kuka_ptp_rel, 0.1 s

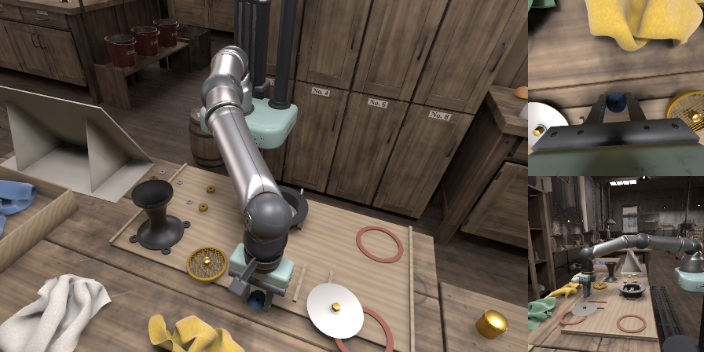R joints -18 77 46 35 -50 75 -136, 690 362 23, 9 -1 -100, -1 -100 1, 37. Torso joints 537. Camera 1011 461 610, -74 -24 -62, -36 93 6

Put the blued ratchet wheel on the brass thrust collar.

PTP_REL {A1 0.62, A2 -1.38, A3 -0.22, A4 2.48, A5 -0.02, A6 -0.56, A7 1.61}
GRIP(0.0)
